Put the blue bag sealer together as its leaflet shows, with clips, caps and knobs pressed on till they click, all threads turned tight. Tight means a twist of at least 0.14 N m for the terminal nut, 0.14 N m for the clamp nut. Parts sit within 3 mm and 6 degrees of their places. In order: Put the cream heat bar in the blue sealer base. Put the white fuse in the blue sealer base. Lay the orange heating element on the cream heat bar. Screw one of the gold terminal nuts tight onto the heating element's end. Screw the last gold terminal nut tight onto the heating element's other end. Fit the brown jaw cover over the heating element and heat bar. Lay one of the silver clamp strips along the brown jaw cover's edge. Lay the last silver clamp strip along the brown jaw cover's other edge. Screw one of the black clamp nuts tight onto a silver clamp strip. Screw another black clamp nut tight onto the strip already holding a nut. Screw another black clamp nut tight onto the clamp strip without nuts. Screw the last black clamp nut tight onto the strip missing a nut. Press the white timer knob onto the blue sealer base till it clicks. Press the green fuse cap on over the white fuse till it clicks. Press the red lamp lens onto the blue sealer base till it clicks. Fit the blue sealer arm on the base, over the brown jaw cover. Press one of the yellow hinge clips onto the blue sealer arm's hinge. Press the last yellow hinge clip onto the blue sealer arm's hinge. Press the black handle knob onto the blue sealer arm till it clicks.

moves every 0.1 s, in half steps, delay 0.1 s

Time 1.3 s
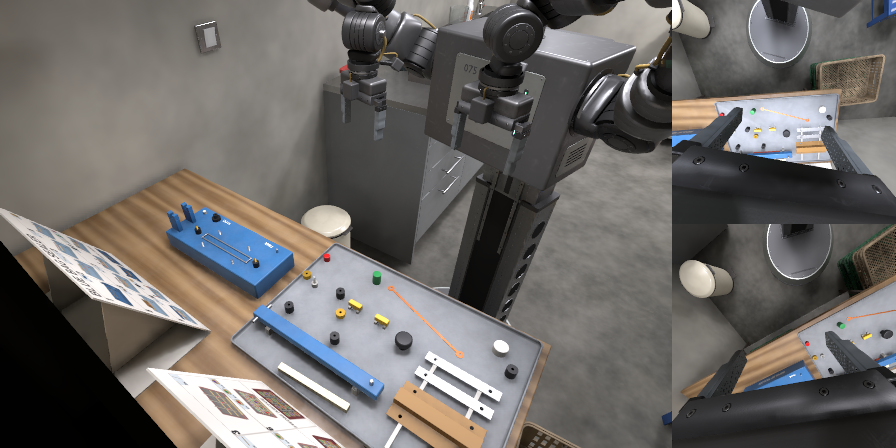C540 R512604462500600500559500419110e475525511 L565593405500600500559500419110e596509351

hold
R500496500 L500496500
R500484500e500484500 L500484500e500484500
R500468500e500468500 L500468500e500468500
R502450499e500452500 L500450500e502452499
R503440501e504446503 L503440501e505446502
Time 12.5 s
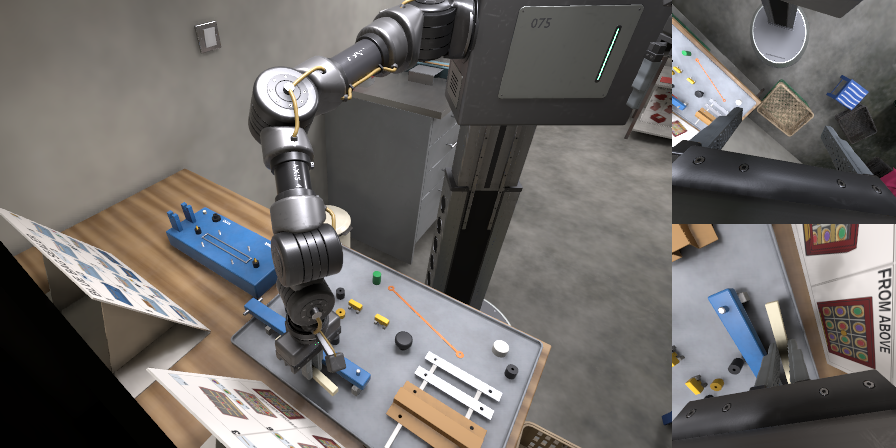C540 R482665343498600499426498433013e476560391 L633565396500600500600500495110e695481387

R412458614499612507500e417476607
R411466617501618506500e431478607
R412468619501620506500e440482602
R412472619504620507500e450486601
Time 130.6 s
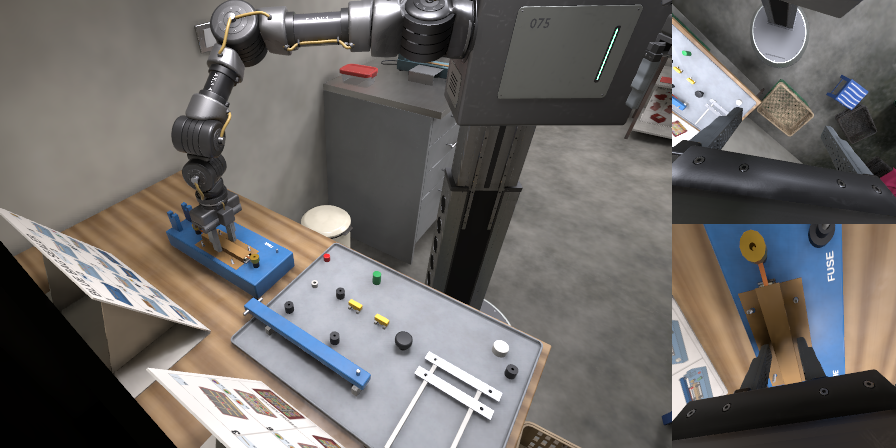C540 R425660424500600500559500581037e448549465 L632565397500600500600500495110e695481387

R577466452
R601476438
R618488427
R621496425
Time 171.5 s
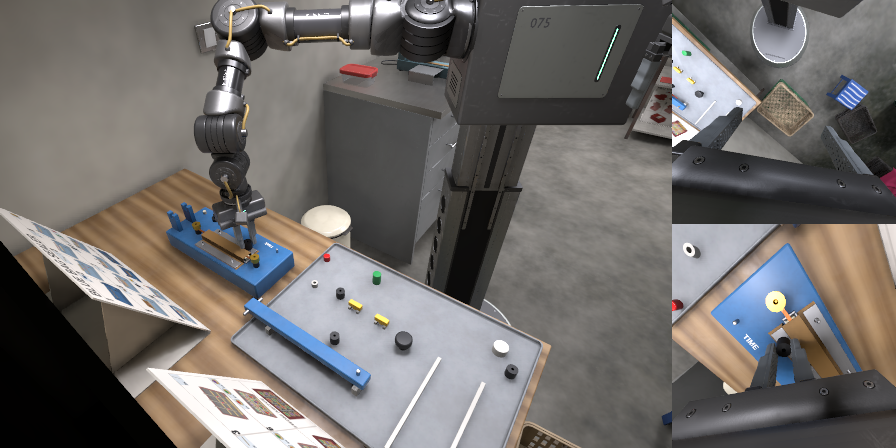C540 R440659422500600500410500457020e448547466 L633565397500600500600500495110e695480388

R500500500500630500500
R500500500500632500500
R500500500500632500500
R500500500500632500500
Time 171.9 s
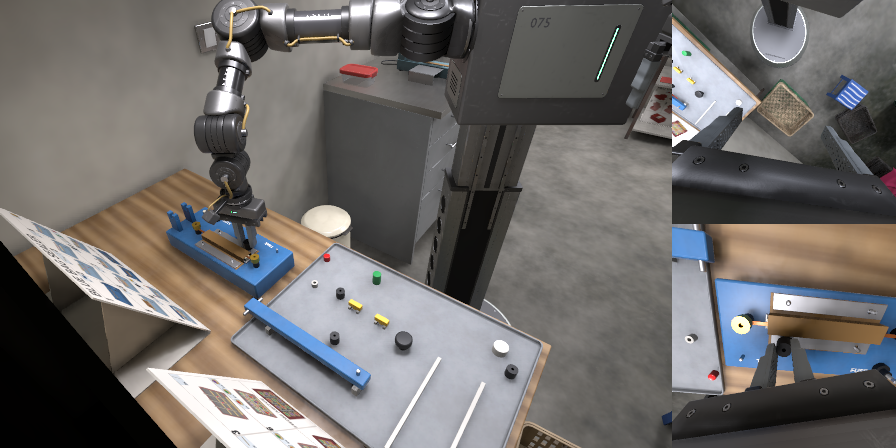C540 R440659422500600500408500539020e448548466 L633565397500600500600500495110e695480388

R499500503500630500500
R499500503500630500500
R499500503500632500500e502506504
R499500503500632500500
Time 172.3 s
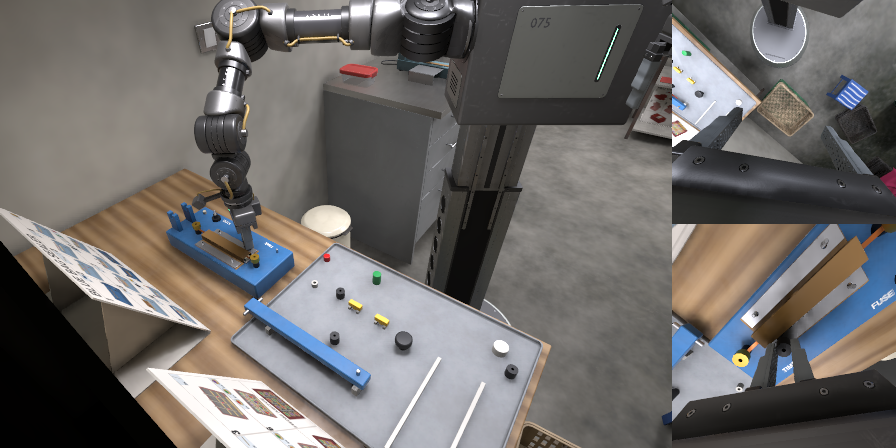C540 R440659422500600500468500595020e448548466 L633565397500600500600500495110e695480388

R499500503500632500500
R499500503500632500500
R499500503500630500500
R499500503500632500500
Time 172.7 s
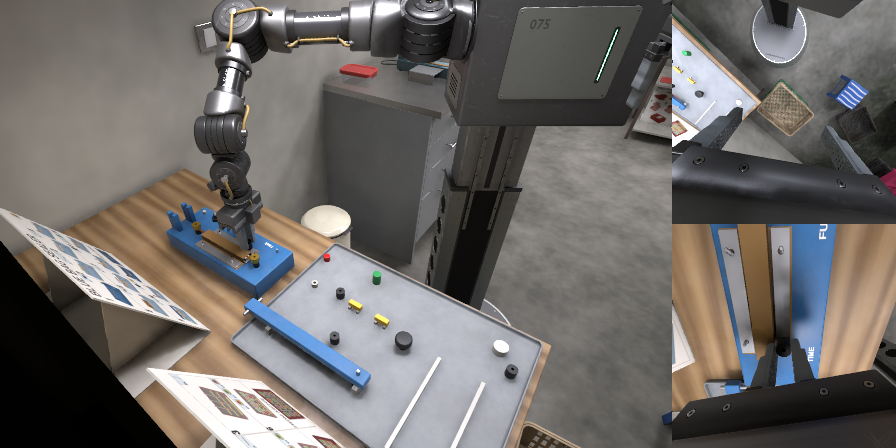C540 R440659421500600500550500587020e448548467 L633565397500600500600500495110e695480388

R501500502500632500500e502506508 Le500498500
R501500502500630500500 Le498502492
R502500504500630500500
R502500504500630500500
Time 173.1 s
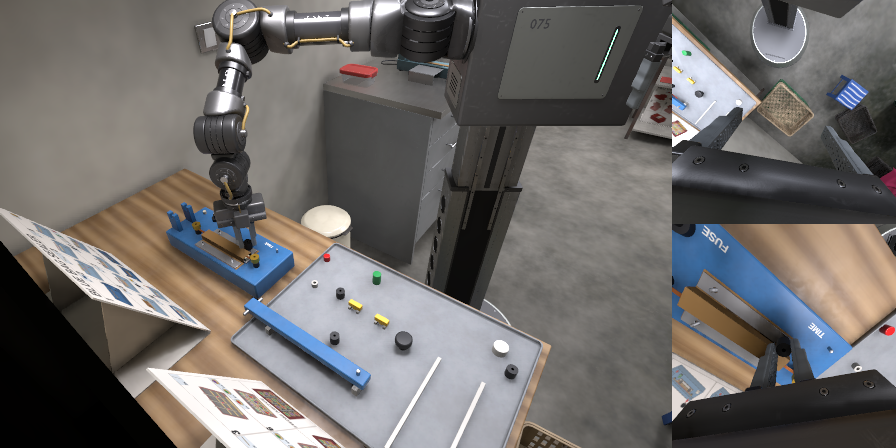C540 R440659421500600500598500520020e448549467 L633565397500600500600500495110e695480388

R502500504500632500500
R502500504500632500500
R502500504500632500500e503504505
R502500504500630500500
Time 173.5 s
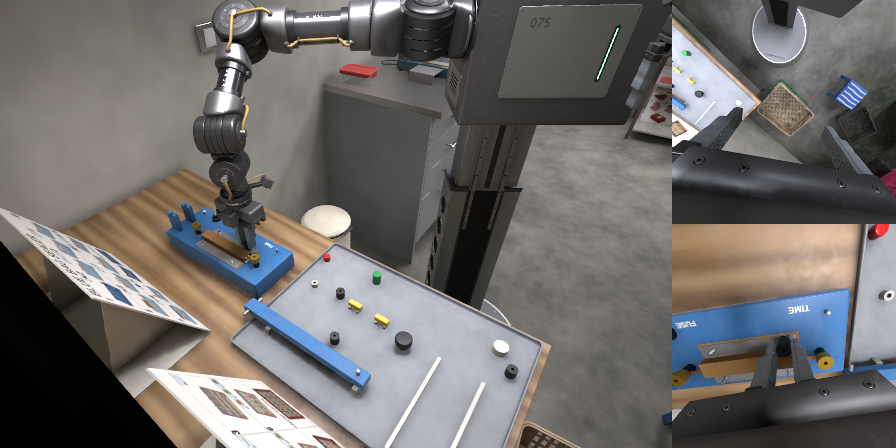C540 R440659421500600500580500440020e448549467 L632565396500600500600500495110e695481387

R502500504499606498510
R503500501499560498506
hold
R502498499500504500500
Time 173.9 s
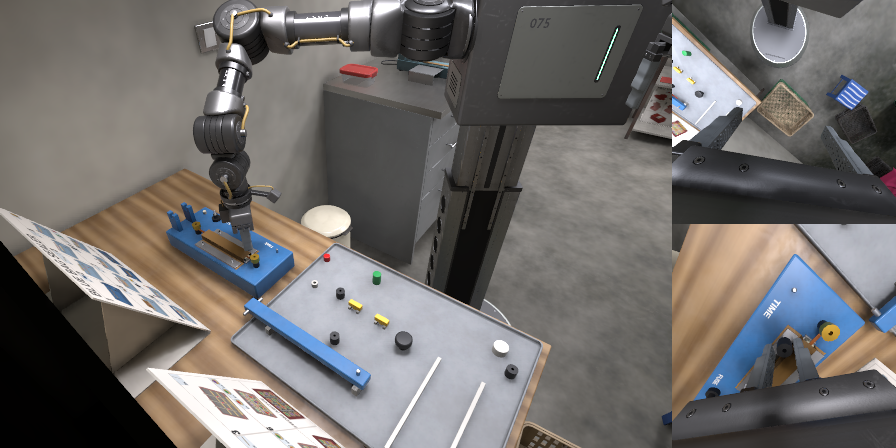C540 R440659422500600500525500403030e448549468 L632565397500600500600500495110e695481387

R500498500500474500500
R500500500500430500500
R501500502500390500500
R500500500500374500500
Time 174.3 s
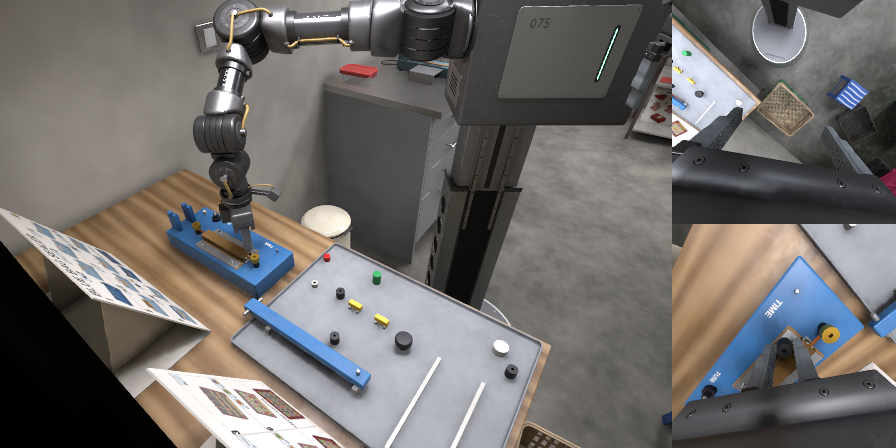C540 R440659422500600500540500408026e448549468 L633565397500600500600500495110e695481387

R501500502500368500500e501502502
R502500499498368501500
R502498499498368501500
R500498500499370503500
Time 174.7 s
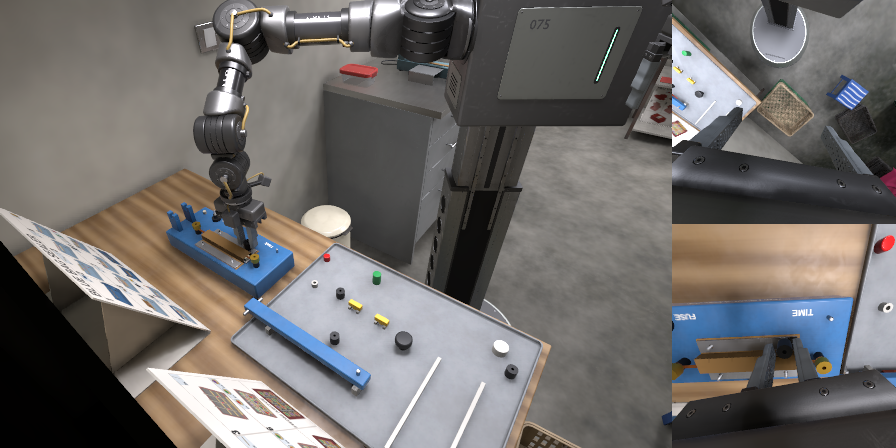C540 R440659422500600500594500467026e448549468 L633565397500600500600500495110e695481387

R499500503501368502500
R501500502501368502500
R500500500500368500500
R500500500500370500500
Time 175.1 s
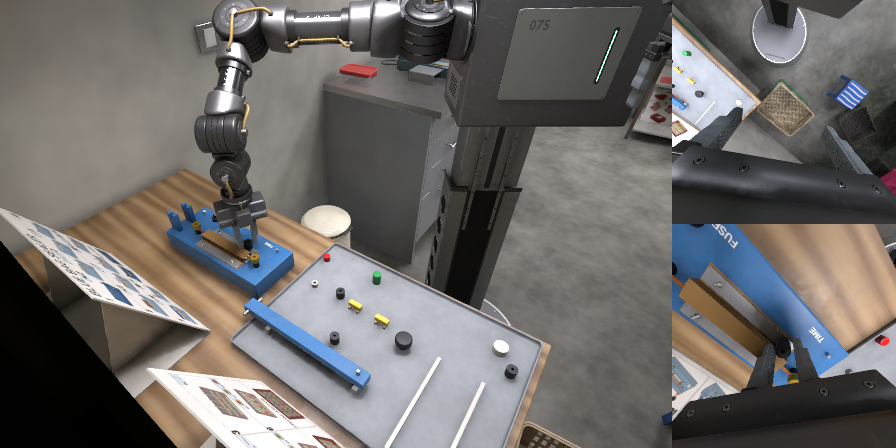C540 R440659422500600500587500549026e448548467 L633565397500600500600500495110e695481388

R500500500500370500500e501502502 Le500498500
R500500500500370500500
R500498500498368501500
R498500501501368502500
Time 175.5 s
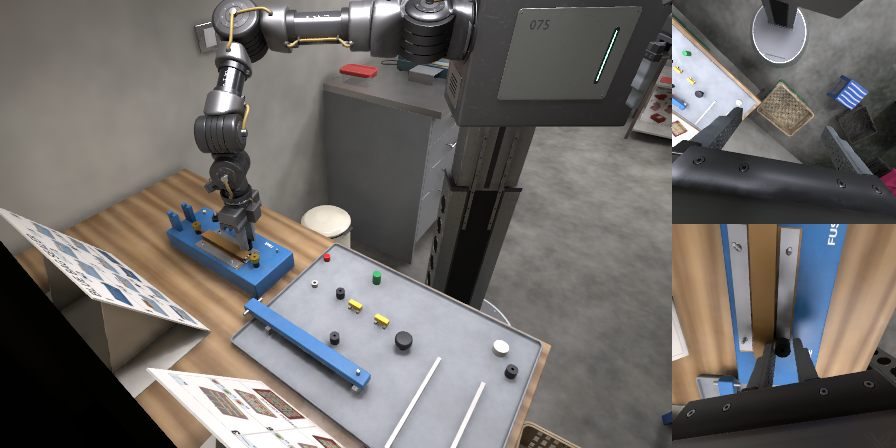C540 R440659422500600500522500598026e448548467 L633565397500600500600500495110e695481388

R500500500501368502500
R499500498500370500500
R500500500500370500500
R500498500500370500500
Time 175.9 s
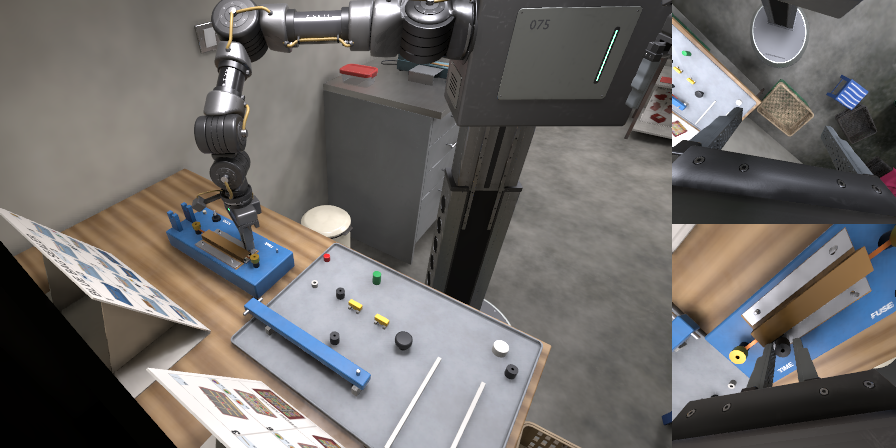C540 R440659422500600500441500581026e448548466 L633565397500600500600500495110e695481388

R502498499498368501500e500502504 Le500498500
R500500500500368500500
R500500500500370500500
R500500500500370500500
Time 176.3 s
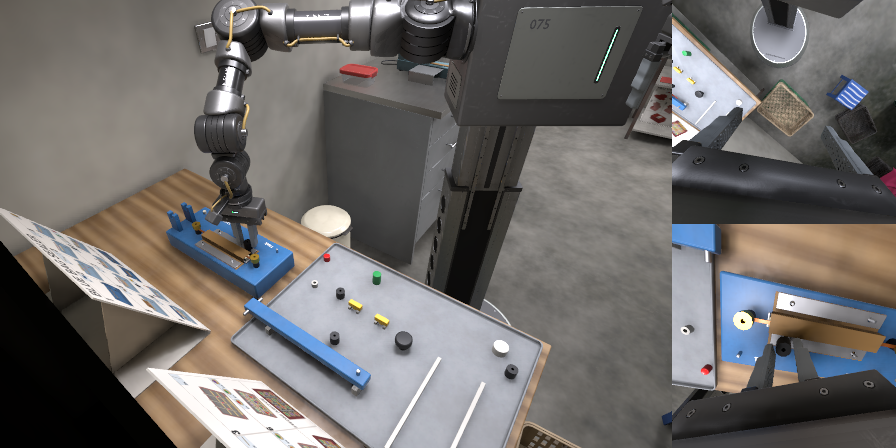C540 R440659422500600500400500509026e448548467 L633565397500600500600500495110e695481388

R502500499500370500500
R502500499500370500500
R500500500500394500500
R500498500500440500500
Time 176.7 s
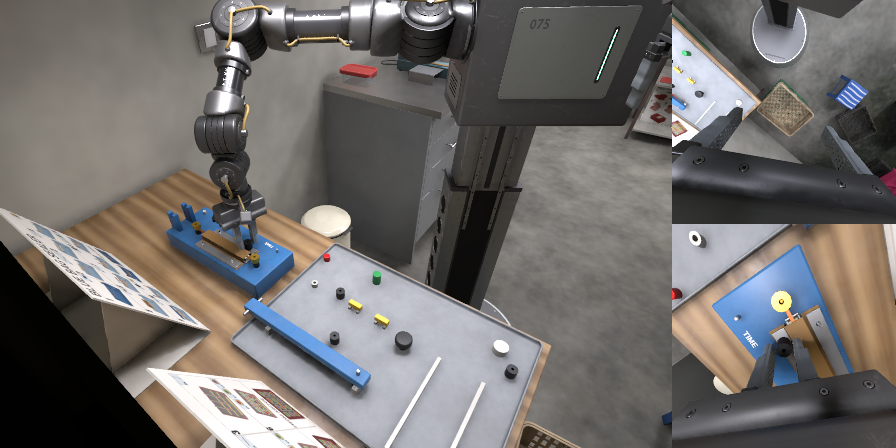C540 R440659422500600500427500432026e448547466 L633565397500600500600500495110e695481388

R501498502500478500500
hold
R500500500
R500500500500502500489
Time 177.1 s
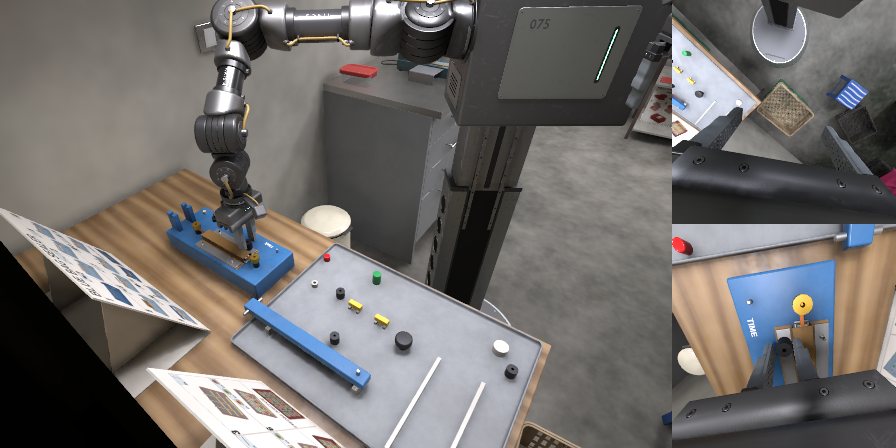C540 R440659422500600500448500414026e448547466 L633565397500600500600500495110e695481388

hold
hold
R501500502500500500492
R501500502500508500500
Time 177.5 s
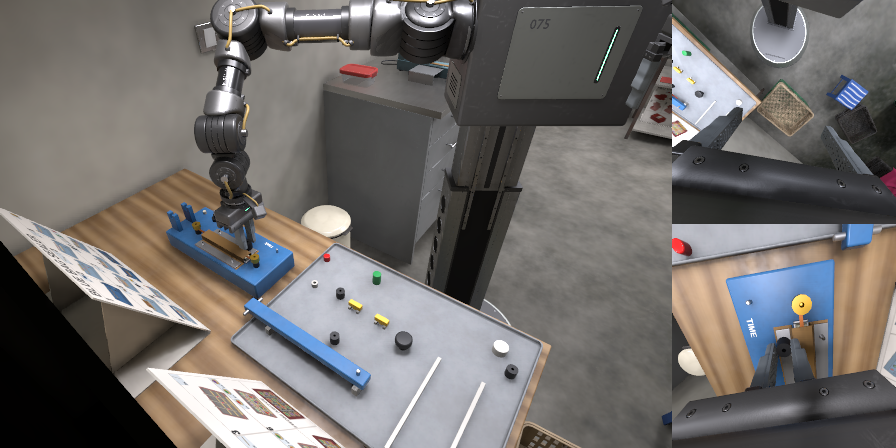C540 R440659422500600500448500415020e448547466 L633565397500600500600500495110e695481388

R501500502500546500500
R501500502500592500500
R501500502500620500500e501506506 Le500498500
R501500502500630500500
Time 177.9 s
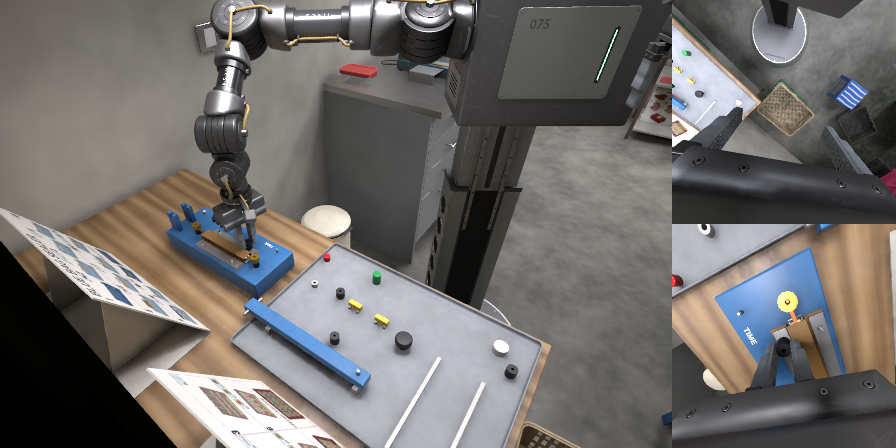C540 R440659422500600500421500439020e448547466 L633565397500600500600500495110e695481388

R501500502500630500500
R501500502500630500500
R501500502499630498500
R501500502499630498500
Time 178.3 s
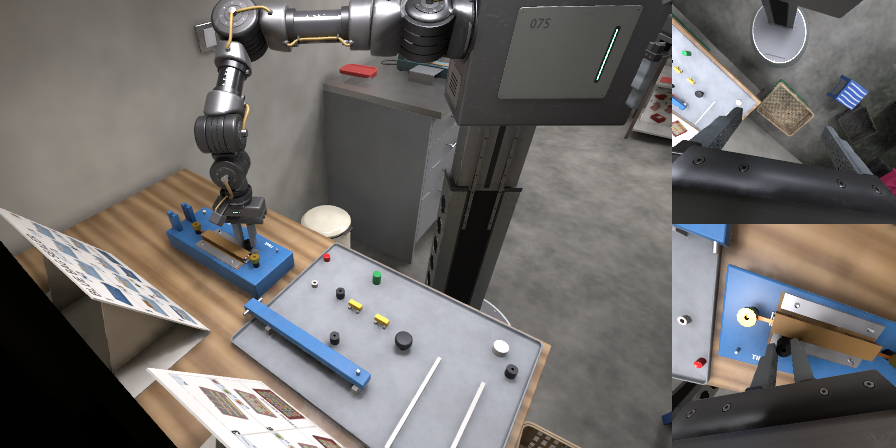C540 R440659422500600500402500519020e448548466 L633565397500600500600500495110e695481388

R501500502499630498500
R499500503502632499500
R499500503502632499500e500508504 Le500498500
R499500503502630499500
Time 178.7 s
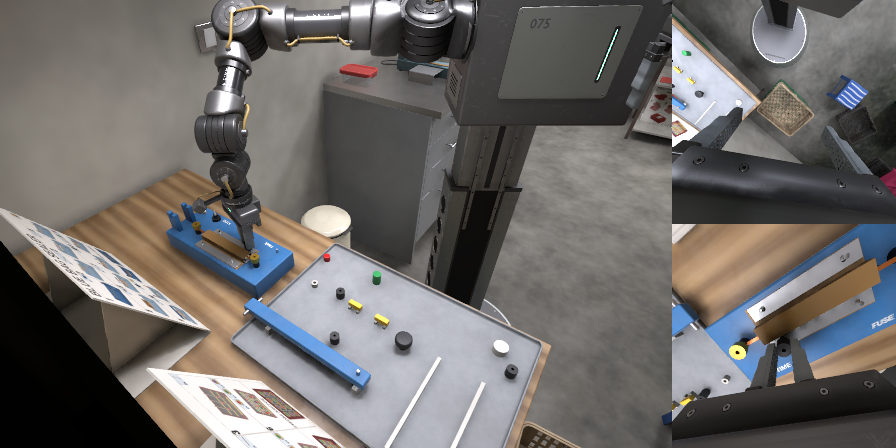C540 R440659422500600500449500586020e448547466 L633565397500600500600500495110e695481388

R501500502500632500500
R501500502500632500500
R501500502500632500500
R501500502500630500500
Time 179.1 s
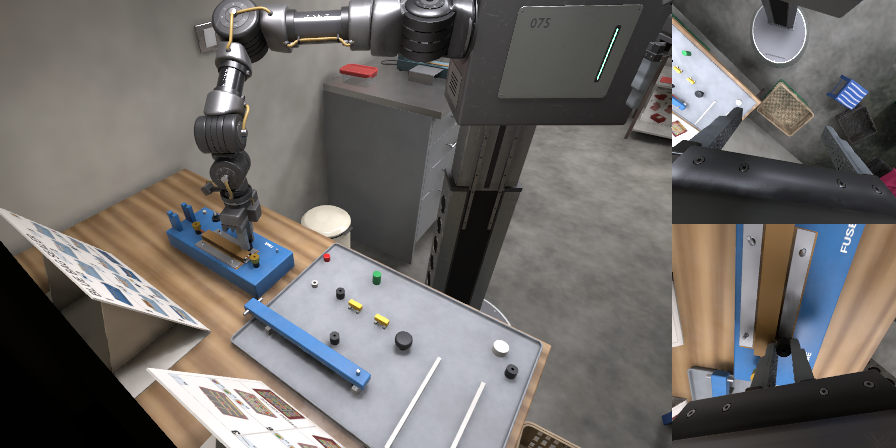C540 R440659422500600500531500595020e448548467 L633565397500600500600500495110e695480388

R501500502499630498500
R501500502499630498500
R501500502499632498500e500504504
R501500502502630499500
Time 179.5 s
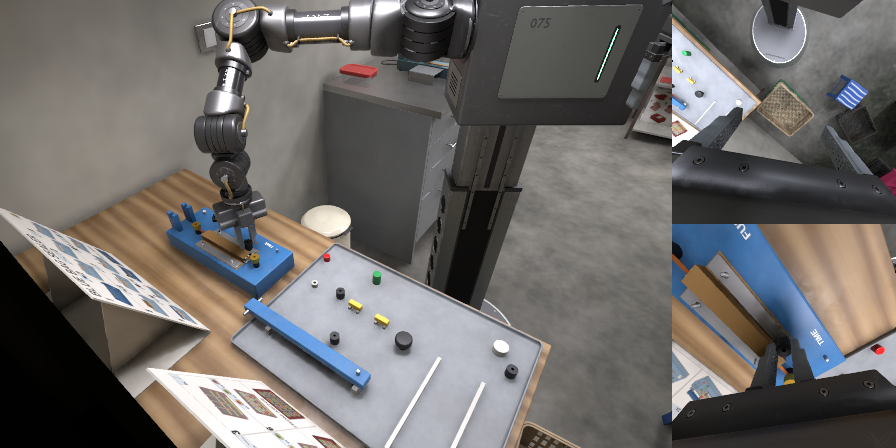C540 R440659421500600499592500540020e448548467 L633565397500600500600500495110e695480388

R501498502502630499500
R501498502502632499500
R501498502499630498500
R501498502499632498500e501506506 Le500498500
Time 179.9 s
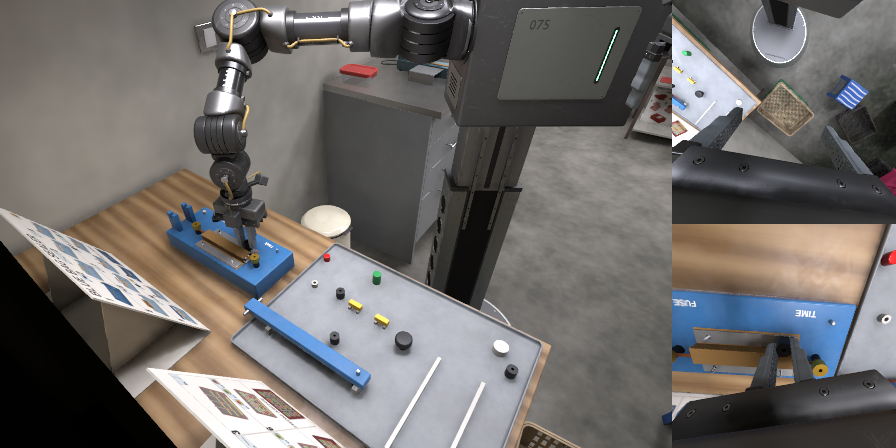C540 R440659421500600500591500458020e448549467 L632565396500600500600500495110e695481388

R501498502499630498500 Le498500492
R501498502500624500510
R501498502500584500507
hold
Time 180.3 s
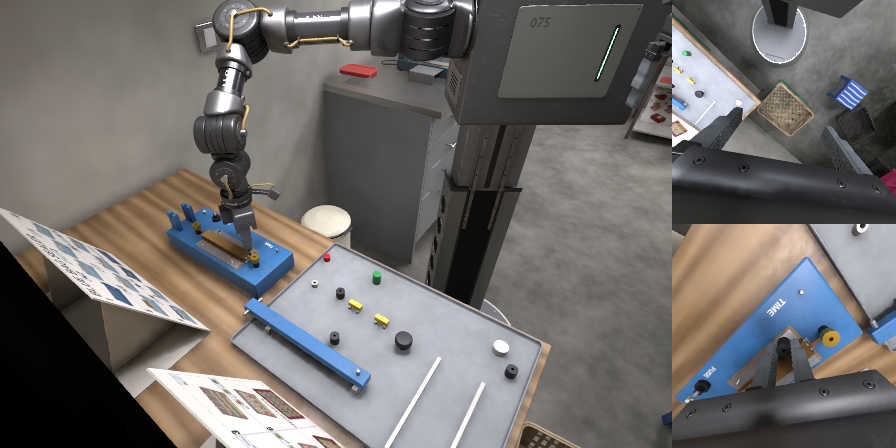C540 R440659422499600500532500405025e448549467 L633565397500600500600500495110e695481387

R502498499499508498500
R502500499499492498500
R499500498500454500500e503506501
R500500500500408500500
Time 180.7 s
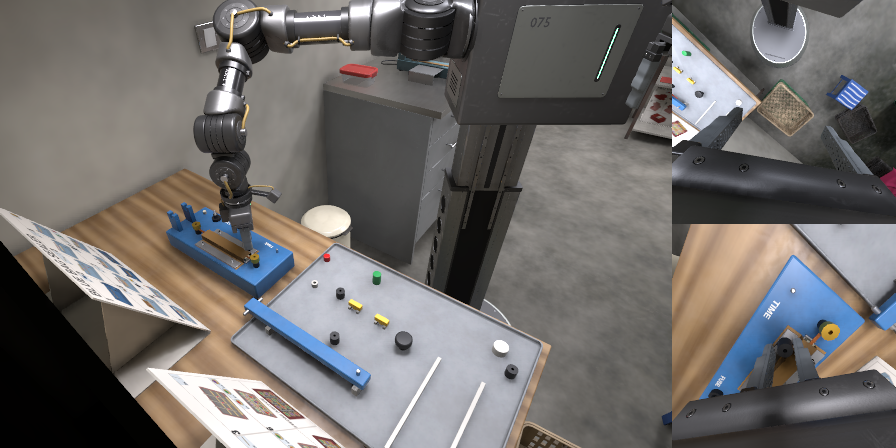C540 R440659422500600500527500404027e448549468 L633565397500600500600500495110e695481387

R500500500500378500500
R501500502500370500500
R502500499498368501500
R502498499498368501500
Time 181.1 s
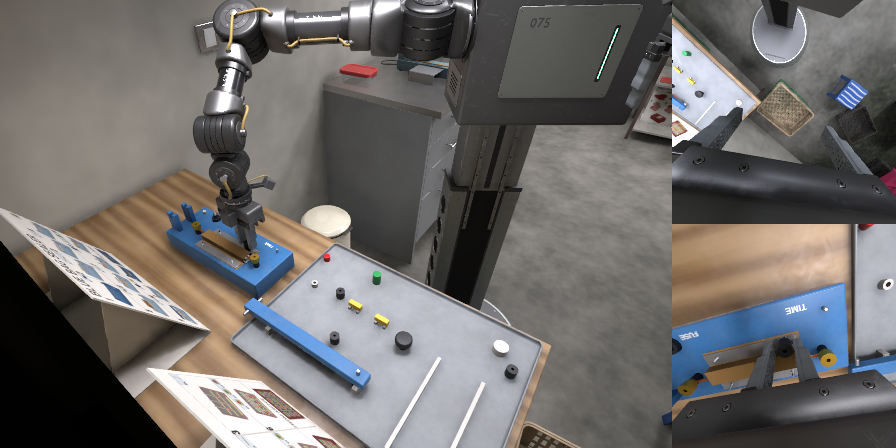C540 R440659422500600500586500448027e448549468 L633565397500600500600500495110e695481387

R501500502501370502500
R500500500501368502500e502500499
R500500500501370502500
R500498500500370500500
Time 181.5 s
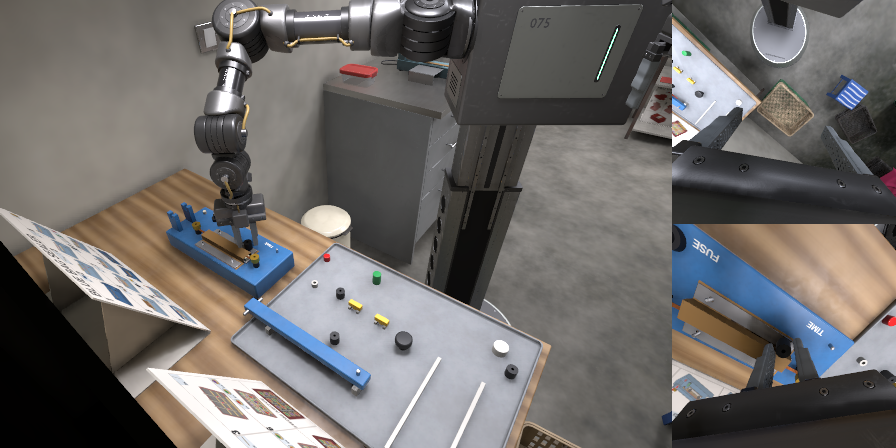C540 R440659422500600500595500530027e448548467 L633565397500600500600500495110e695481387

R499498503500370500500
R500500500500368500500
R500500500500368500500
R500500500500368500500e501502502 Le500498500
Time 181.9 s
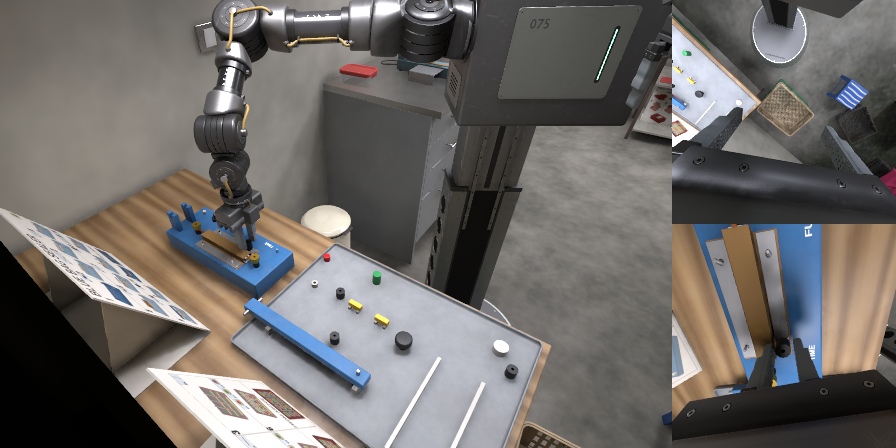C540 R440659422500600500541500591027e448548467 L633565397500600500600500495110e695481387

R500500500498368501500
R500500500498370501500
R501500502500368500500
R500500500501368502500
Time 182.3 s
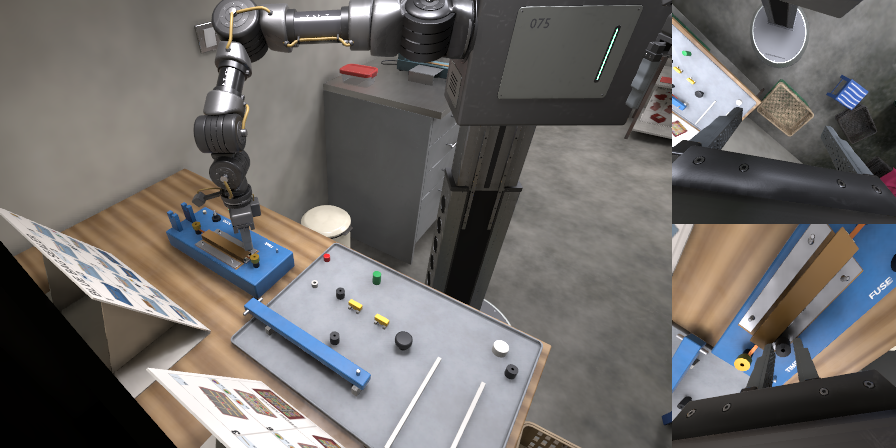C540 R440659422500600500459500591027e448548467 L633565397500600500600500495110e695481387

R499498498498368501500
R500500500498370501500
R500500500500370500500
R502500499500368500500e500504500 Le500498500
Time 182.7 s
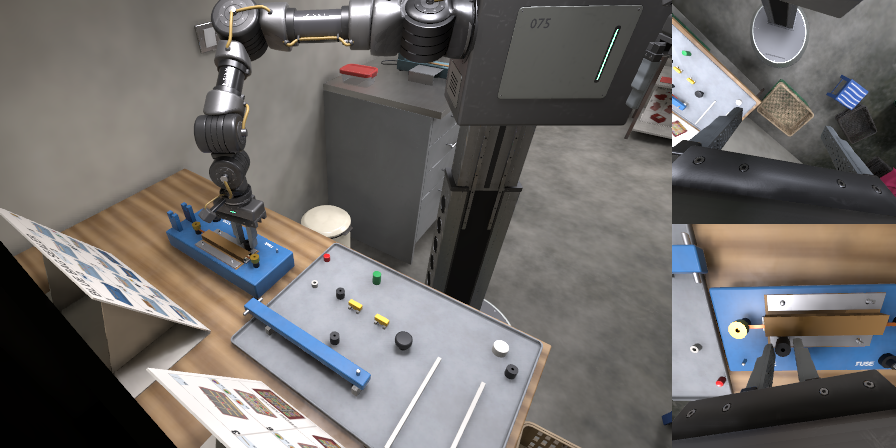C540 R440659422500600500405500530027e448547466 L633565397500600500600500495110e695481387

R500498500500368500500
R500498500500368500500
R500500500501368502500
R502500499500376500500
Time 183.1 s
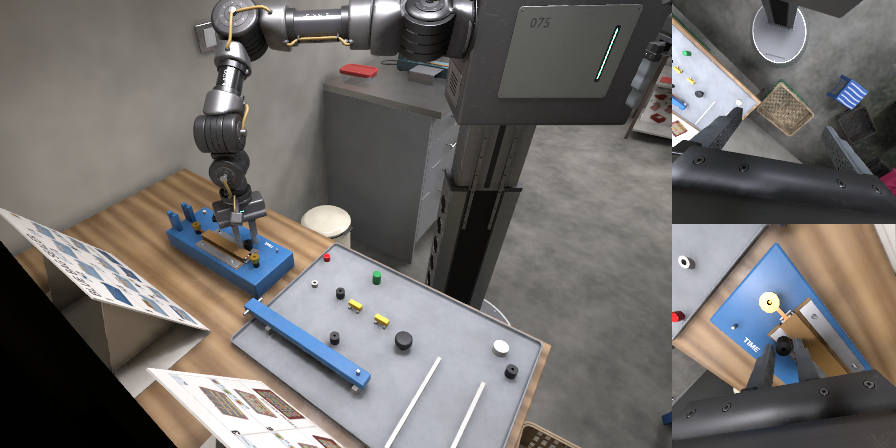C540 R440659422500600500415500448027e448547466 L633565397500600500600500495110e695480387

R502500499500416500500
hold
hold
hold
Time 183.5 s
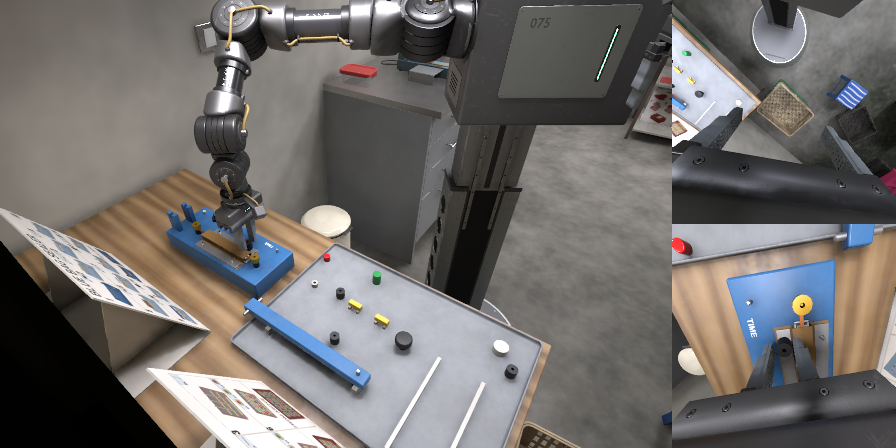C540 R440659422500600500448500414027e448547466 L633565397500600500600500495110e695480387

R500500500500500500488
hold
hold
hold
R501498502500508500500
